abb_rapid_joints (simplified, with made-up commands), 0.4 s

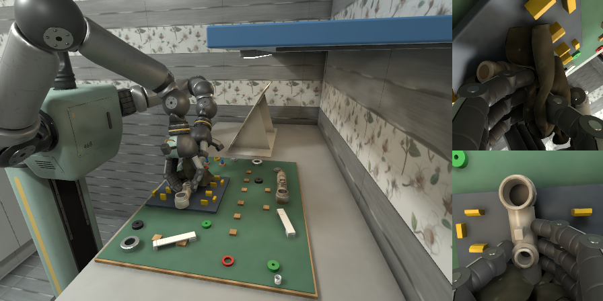R joints 136 10 -120 113 -72 28 2, 471 -100 49, 14 -27 -95, -99 -3 -14, 21, tips 0 -22 145, 23 12 145, 0 16 146, -23 18 147. L joints 99 44 -91 118 -41 17 -49, 476 -40 71, 1 -76 -65, 71 -45 54, 6, tips 0 17 145, 23 -3 145, 0 -7 147, -23 -7 147. Torso joints 551. Base. Camera 711 -665 397, -19 91 -37, 98 20 -2
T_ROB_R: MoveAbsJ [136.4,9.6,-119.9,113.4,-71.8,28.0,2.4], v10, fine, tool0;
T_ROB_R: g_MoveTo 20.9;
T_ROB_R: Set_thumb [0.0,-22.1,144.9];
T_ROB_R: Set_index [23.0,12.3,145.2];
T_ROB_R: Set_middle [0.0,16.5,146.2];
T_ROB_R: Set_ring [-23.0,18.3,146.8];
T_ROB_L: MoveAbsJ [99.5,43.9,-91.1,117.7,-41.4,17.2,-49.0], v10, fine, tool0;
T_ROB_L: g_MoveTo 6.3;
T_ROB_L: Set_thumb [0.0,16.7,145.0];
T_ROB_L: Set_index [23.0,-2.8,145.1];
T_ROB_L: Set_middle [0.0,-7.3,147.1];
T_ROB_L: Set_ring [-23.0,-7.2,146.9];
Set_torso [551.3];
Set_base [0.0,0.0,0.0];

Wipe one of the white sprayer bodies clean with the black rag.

T_ROB_R: MoveAbsJ [136.2,9.8,-120.0,113.4,-71.5,27.7,2.4], v10, fine, tool0;
T_ROB_R: g_MoveTo 6.2;
T_ROB_R: Set_thumb [0.0,-9.2,140.8];
T_ROB_R: Set_index [23.0,9.1,144.4];
T_ROB_R: Set_middle [0.0,10.5,144.3];
T_ROB_R: Set_ring [-23.0,9.8,144.4];
T_ROB_L: MoveAbsJ [99.3,48.2,-91.0,119.0,-42.1,19.4,-51.0], v80, fine, tool0;
T_ROB_L: g_MoveTo 3.4;
T_ROB_L: Set_thumb [0.0,14.7,144.5];
T_ROB_L: Set_index [23.0,-5.7,146.2];
T_ROB_L: Set_middle [0.0,-5.8,145.9];
T_ROB_L: Set_ring [-23.0,-6.7,146.8];
Set_base [0.0,-0.1,0.0];
